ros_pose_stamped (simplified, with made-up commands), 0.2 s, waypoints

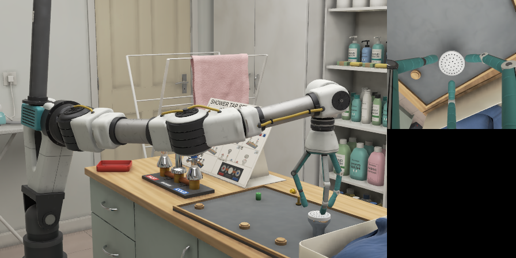R 498 -695 970, 0 0 -100, 40 -91 0, 61, tips 0 -37 199, 32 18 199, -32 19 199. Base. Camera -575 -1607 1430, 58 79 -18, 81 -59 -1
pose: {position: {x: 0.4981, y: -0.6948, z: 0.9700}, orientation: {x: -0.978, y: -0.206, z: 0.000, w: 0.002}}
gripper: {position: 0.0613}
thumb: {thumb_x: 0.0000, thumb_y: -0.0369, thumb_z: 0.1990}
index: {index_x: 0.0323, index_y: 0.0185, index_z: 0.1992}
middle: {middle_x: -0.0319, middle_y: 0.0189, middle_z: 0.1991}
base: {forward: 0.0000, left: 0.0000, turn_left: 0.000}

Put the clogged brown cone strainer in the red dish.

pose: {position: {x: 0.4973, y: -0.6638, z: 1.0393}, orientation: {x: -0.983, y: -0.185, z: 0.000, w: 0.003}}
gripper: {position: 0.0404}
thumb: {thumb_x: 0.0000, thumb_y: -0.0259, thumb_z: 0.1990}
index: {index_x: 0.0223, index_y: 0.0125, index_z: 0.1992}
middle: {middle_x: -0.0219, middle_y: 0.0129, middle_z: 0.1991}
base: {forward: 0.0001, left: 0.0000, turn_left: 0.000}
